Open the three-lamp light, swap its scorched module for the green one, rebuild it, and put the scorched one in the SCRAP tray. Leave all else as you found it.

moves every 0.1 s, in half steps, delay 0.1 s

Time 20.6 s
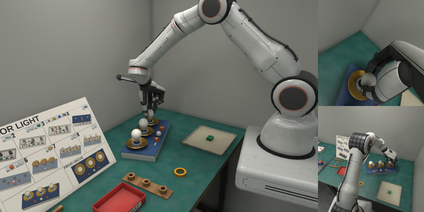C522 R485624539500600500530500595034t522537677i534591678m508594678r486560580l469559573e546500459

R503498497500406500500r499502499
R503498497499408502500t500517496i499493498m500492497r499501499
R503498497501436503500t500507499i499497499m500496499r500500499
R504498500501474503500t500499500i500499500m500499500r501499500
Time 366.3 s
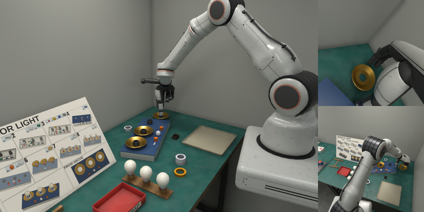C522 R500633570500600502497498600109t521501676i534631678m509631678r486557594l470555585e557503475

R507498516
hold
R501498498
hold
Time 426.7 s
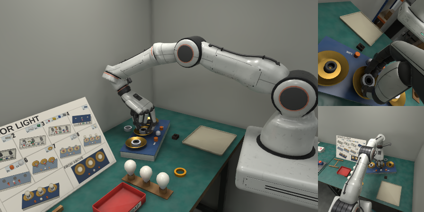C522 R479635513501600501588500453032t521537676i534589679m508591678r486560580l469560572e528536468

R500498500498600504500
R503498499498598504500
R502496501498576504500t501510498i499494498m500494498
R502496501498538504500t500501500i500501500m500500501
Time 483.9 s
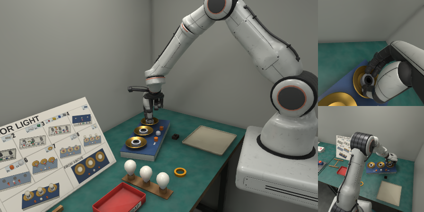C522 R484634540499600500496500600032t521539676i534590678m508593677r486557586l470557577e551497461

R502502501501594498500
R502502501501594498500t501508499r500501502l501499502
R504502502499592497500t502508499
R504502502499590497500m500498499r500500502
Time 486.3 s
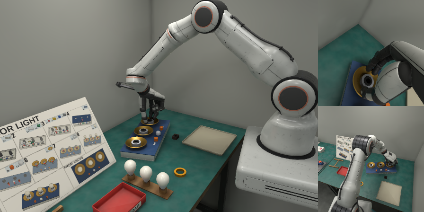C522 R485634540500600500539500592045t522533676i533600678m509600678r486557593l469556585e541507462

R501498498500408500500t499502500i500498500m500498500
R501498498499408502500t499504500i500495500m500496500
R503498499501414503500m500496500
R505500498501444503500t500504500i500495500m500496500
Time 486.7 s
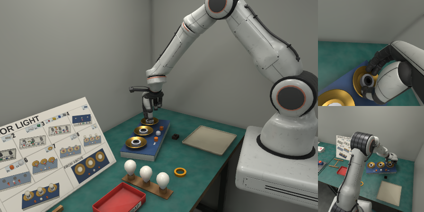C522 R484634539501600500471500596040t521536676i533596678m509597678r486557593l470556585e552496461

R503504499t500504500i500495500m500496500
Ri500495500m500496500
Rt501501500i500499500m500499500
Rt502509498i500497499m500497499r500501498l501500498
R502502501500500500500t502516496i499494498m500494498r500500496l501501496
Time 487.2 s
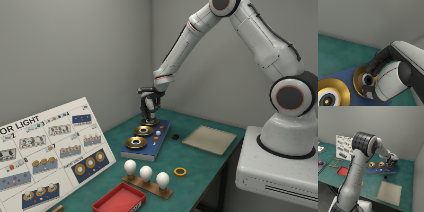C522 R485635539500600500456500590034t521538677i534592678m509594678r486557593l470556585e556495463

Rt502518495i499492497m500493497r500500496
Rt502519495i499491497m500491497r499500496l501501496
R501500503500504500500t502514497i499493498m500493498r499500496l501501497
R500500504500536500500t501509498i499496499m500496499r500501496l500501497
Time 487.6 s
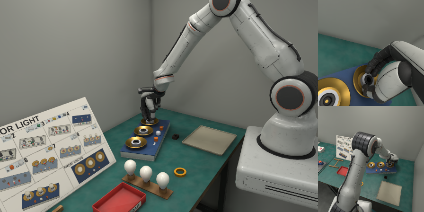C522 R485635539500600500456500590031t521540676i534591677m509593677r486557589l470557580e556495463

R500500504502572501500t501505499i499498500m500498499r500501497l500501497
R501500503502588501500i499499500m500499500r500502499l500500499
R501502503501594498500
R501502503499594497500t501508499i500499500r500500502l501499502
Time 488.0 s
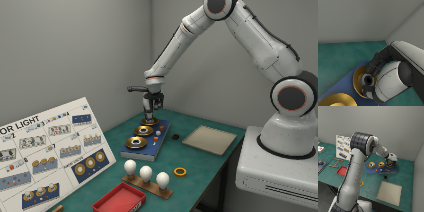C522 R485635540499600500498500600032t521538676i533591678m509593677r486558585l470558577e550498461

R502502501499594497500
R502502501501592498500t502508499
R502502501501590498500
R502502501499588497500
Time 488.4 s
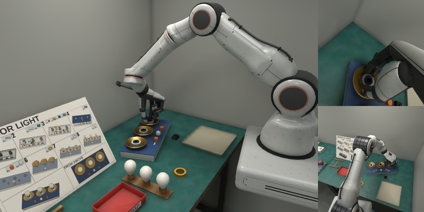C522 R485635540499600501563500577033t520538677i534591678m509593678r486558587l470557579e539511463

R502502501498584499500
R503502499498574499500
R504502500498564499500t503506499m499497499r500500501
R503502499497556501500
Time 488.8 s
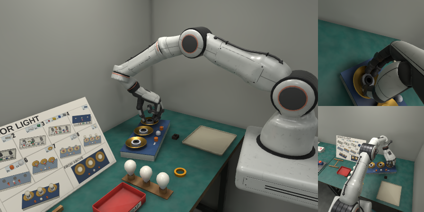C522 R485634541500600501597500526032t520539677i534591678m509594678r486558587l470557579e532530470

R503502499497548501500t502504499
R503502499497528501500t500501500i500499500m501499500r500500499
R503502499500510500500t499499500i500501500m501501500
R503496499500502500500t499498500i500502500m501502500
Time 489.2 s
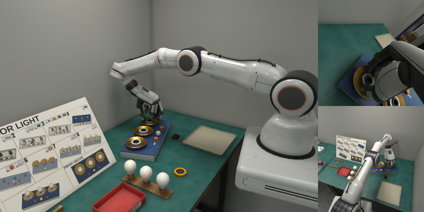C522 R485634541500600500600500493033t521539677i534592678m509594678r486558587l470557579e531546476

R501494498500496500500t500498500i500503500m500503500
R501494498500474500500t500497500i500503500m500503500
R502496496500454500500t500495500i500506500m500505500r500500502l500499502
R502494496500444500500t501496500m500503500r500500503
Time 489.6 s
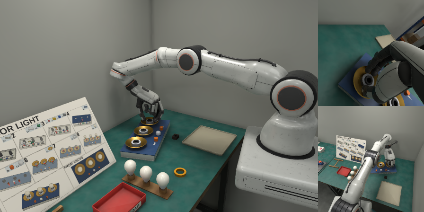C522 R485634541500600500600500501038t520537677i534595678m509597678r486558587l470557579e531542474

R501496498500436500500i500504500l500499503
R501496498502426501500r499500503
R501496498502418501500r499500503l500500503
R500496496502412501500r500500503
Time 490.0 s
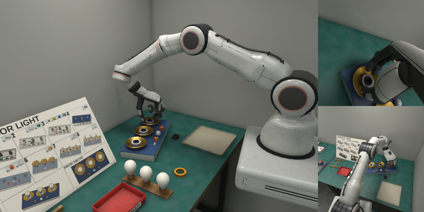C522 R485634541500600500588500547045t521534677i534599678m509600678r486558590l470556582e534522468

R501498498500410500500l501500502
R501498498500408500500r500499502
R501498498502408501500
R502498496502408501500i500502500
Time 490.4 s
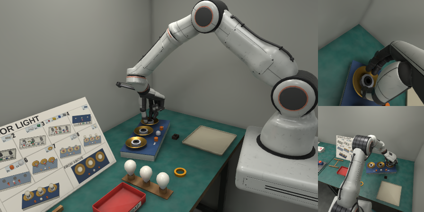C522 R485634540501600499538500592045t521533677i534599678m509600678r486557593l470556584e543505462

R502498496501408503500t500505500i500496500m500495500
R503498499501408503500
R505500498499430502500t500505500m500495500
R503504497499468502500t500504500i500496500m500495500
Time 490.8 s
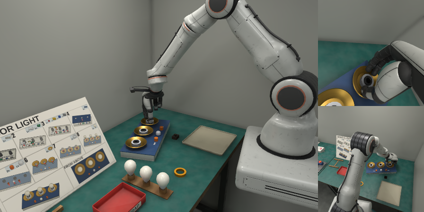C522 R484634540501600500469500595038t521537677i534596678m509596678r486557594l470556585e554495462

R502504501t500504500i500496500m500495500
Rt500499500i500496500m499500500
Ri500499500
Rt500508498i500498499m500496498r500500498l500500499
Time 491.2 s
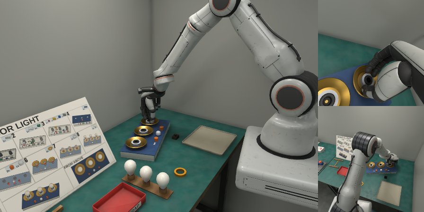C522 R485634539500600500456500590033t521538677i534592678m509593678r486557594l470556585e556495463

Rr500501497l500500497
R501500503500522500500r500500496
R500500504500562500500r500501496l500501497
R500500504502590501500t501507499
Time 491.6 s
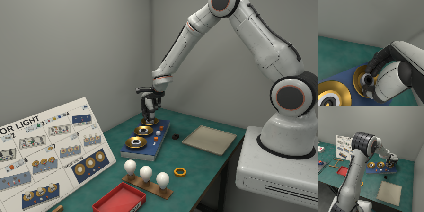C522 R485635539500600500467500595032t521539676i534592677m509593678r486557591l470556582e555495463

R501500503503600499500r500501498l501501498
R501500503501600498500
R501502503499598497500m500498500
R502502501499596497500
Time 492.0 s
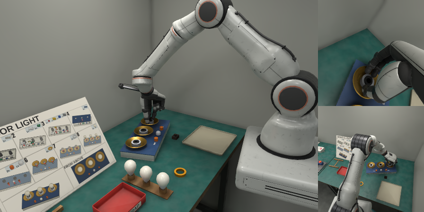C522 R485634540499600500540500592031t520539677i534591677m509592677r486558588l470557580e544503461

R503504499499594497500t503507499
R503504499499580497500
R503506499498546499500t504505499m499497499
R503506497m499496499
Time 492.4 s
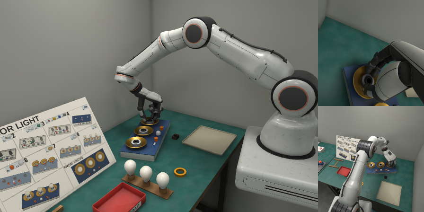C522 R485634541500600501586500551028t520542676i534591677m509593678r486558588l470557580e535519466

Rt503503499
hold
Rt501502500m500497499
Rt500501500m500499500
Rt500499500i500501500m500501500
Rt500499500i500502500m500502500
Rt500498500i500503500m500503500
Rt500497500i500503500m500503500
